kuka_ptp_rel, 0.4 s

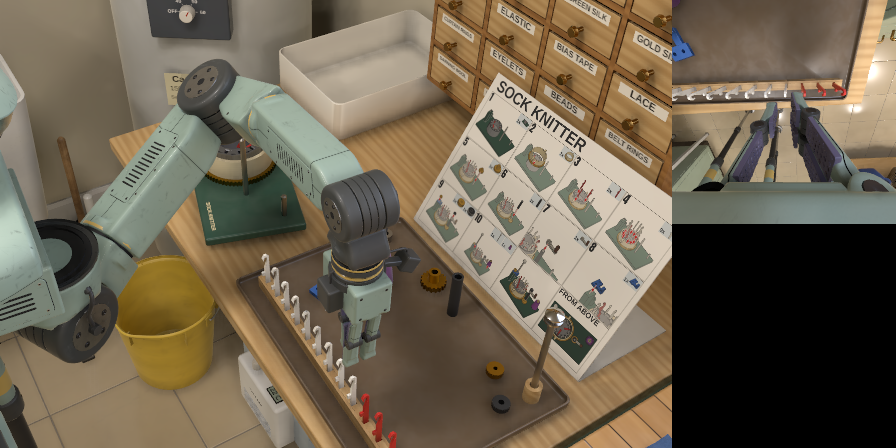R joints -31 114 68 114 60 99 -90, 553 -215 158, 1 1 -100, -1 -100 -1, 17. Torso joints 557. Base. Camera 195 -811 1016, 35 64 -68, 88 -47 2

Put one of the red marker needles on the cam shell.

PTP_REL {A1 14.81, A2 -2.20, A3 6.05, A4 -7.90, A5 5.15, A6 -0.65, A7 -6.77}
